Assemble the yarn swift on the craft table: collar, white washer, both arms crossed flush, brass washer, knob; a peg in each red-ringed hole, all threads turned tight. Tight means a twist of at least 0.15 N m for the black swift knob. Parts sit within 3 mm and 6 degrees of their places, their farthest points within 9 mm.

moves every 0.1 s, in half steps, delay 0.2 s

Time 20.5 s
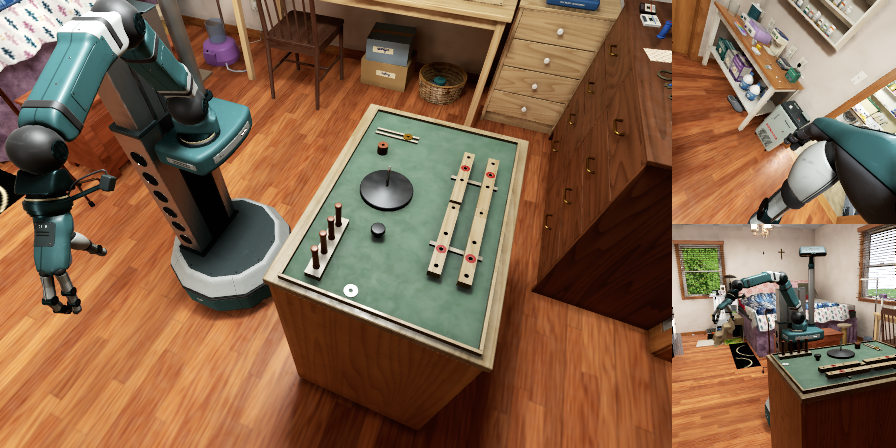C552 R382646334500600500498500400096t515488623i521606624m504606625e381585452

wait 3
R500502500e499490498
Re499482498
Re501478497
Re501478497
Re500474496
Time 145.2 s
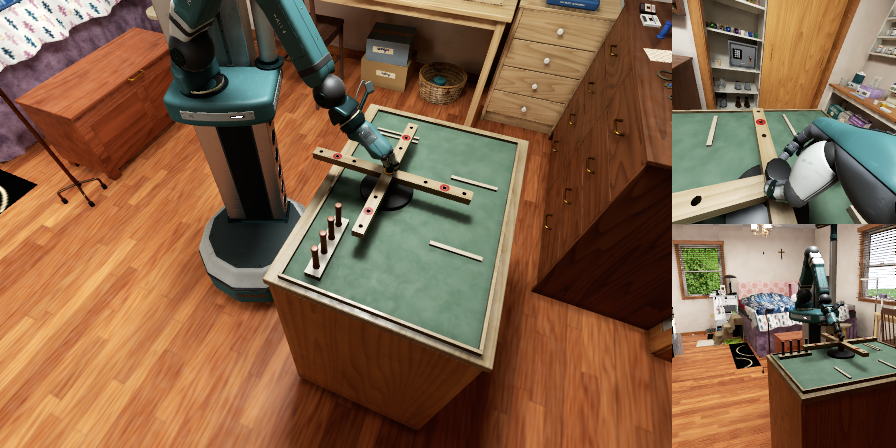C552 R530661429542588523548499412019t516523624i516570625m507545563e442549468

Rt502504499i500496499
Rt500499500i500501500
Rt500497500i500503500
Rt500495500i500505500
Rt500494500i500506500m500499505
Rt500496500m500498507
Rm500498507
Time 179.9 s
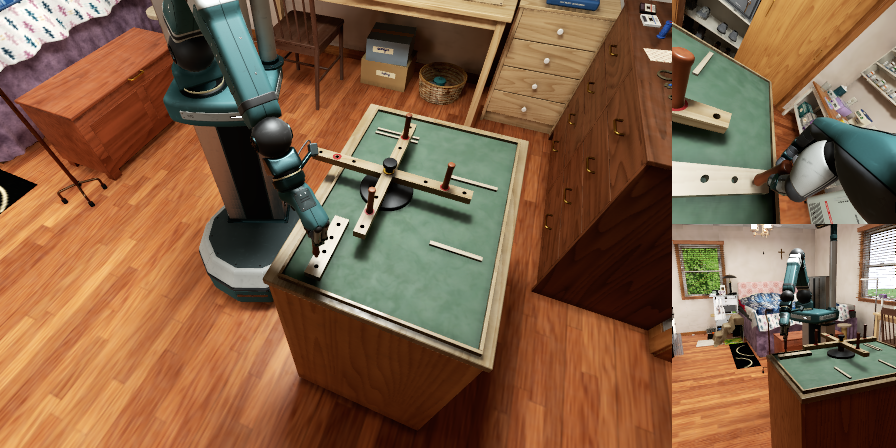C552 R485660374499600498559500419004t515532624i516558625m506544567e428549450

R517470615503482501500m500500497
R519474616503482501500
R520476618502480499500
R519478619500478500500m500501499
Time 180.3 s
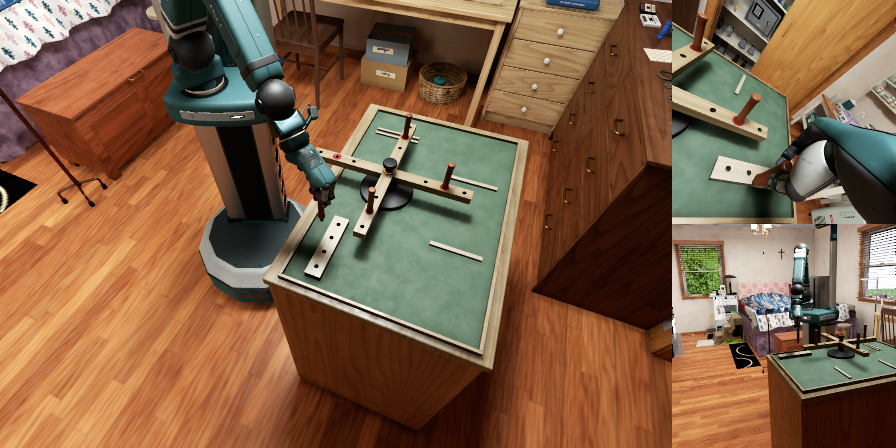C552 R487654393498600498567500426004t515532624i516558625m506544565e424543461

R519482619501478502500
R520484620503476501500
R520488622502476499500
R519492616502474499500
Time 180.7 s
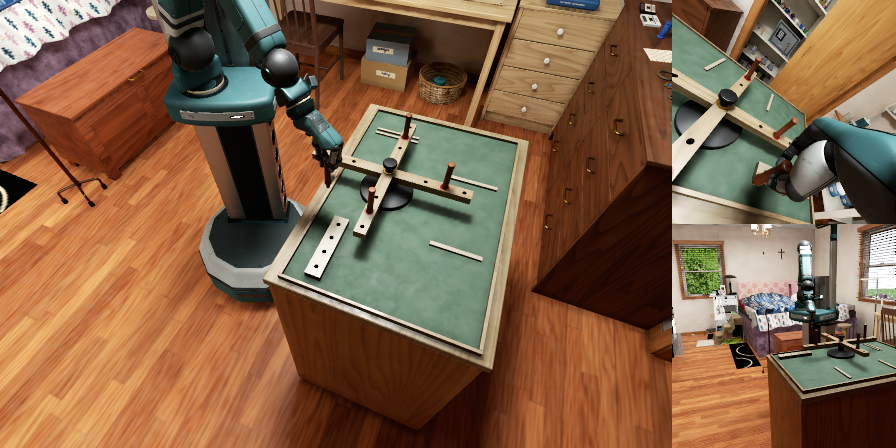C552 R491650417499600498578500437004t515532624i516558625m506545563e419537474

R519496607503476501500
R516504584503480501500
R512510557502486499500
R507510530
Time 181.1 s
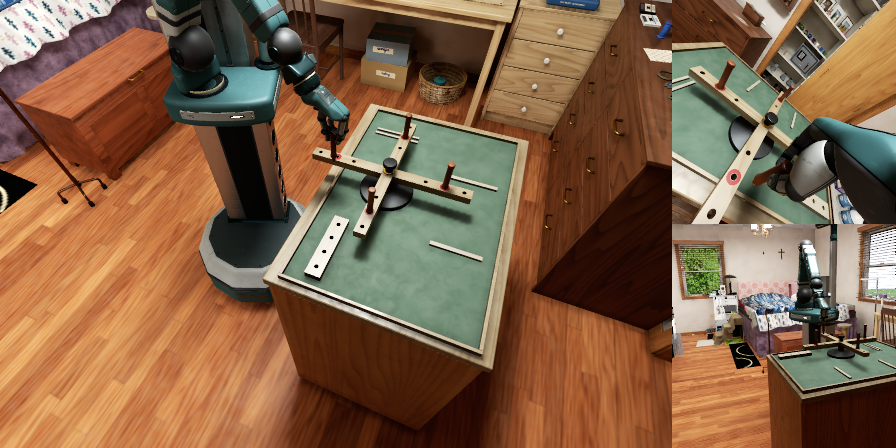C552 R494648438499600498587500451004t515532624i516558625m506545563e413535483

hold
R503502505
hold
hold
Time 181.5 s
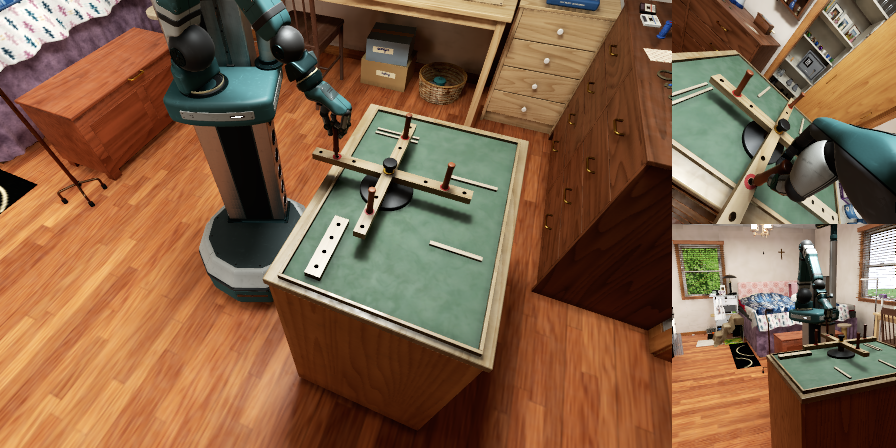C552 R495650444499600498589500455004t515532624i516558625m506545563e413534484

hold
R501504502
R504508503
R503510501
R502508499
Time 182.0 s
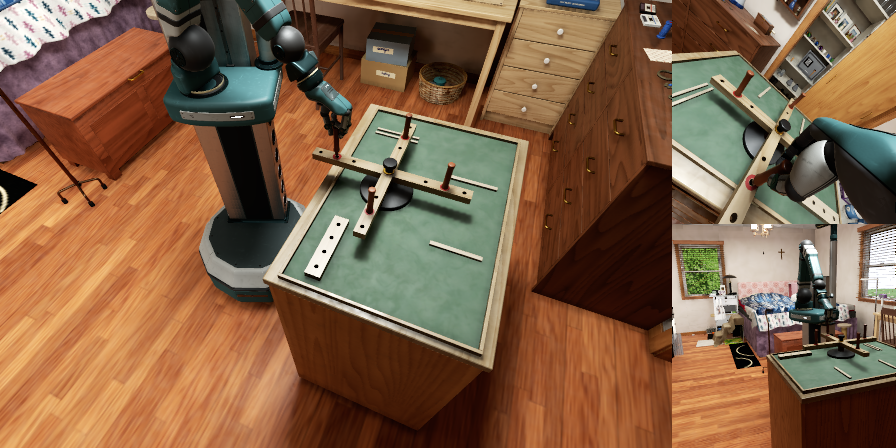C552 R495650444499600498589500455004t515532624i516558625m506545563e414534484

R500508500
R498508501
hold
hold
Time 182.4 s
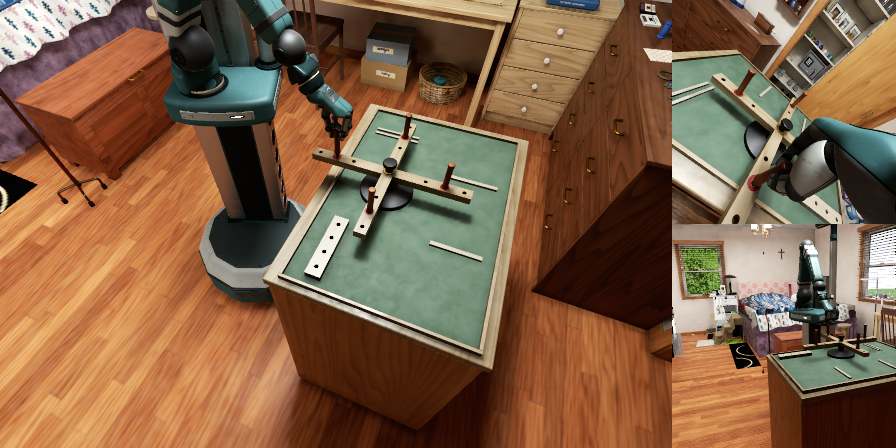C552 R496652444500600498589500455004t515532624i516558625m506545563e416535483

hold
R500508500t503521492i503481492
R500514500t504524491i504478490
R502518499t504524491i505477490
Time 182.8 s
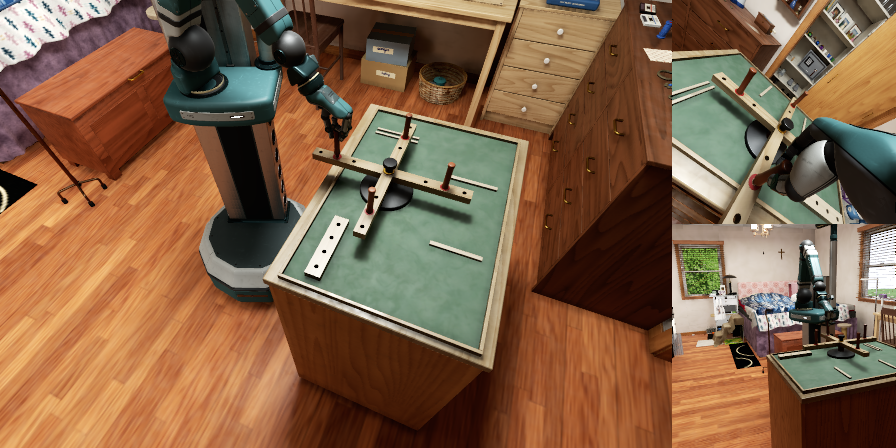C552 R496652444500600498589500455004t515532624i516558625m506545563e416535483

R502518499
R499520498
R499522498
hold
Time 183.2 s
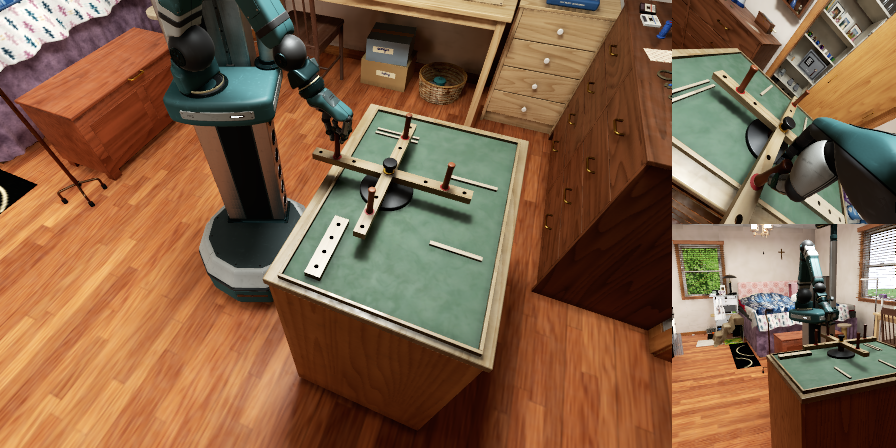C552 R496655444500600498589500455003t515533624i516558625m506545563e418536481

hold
R498504501
hold
hold
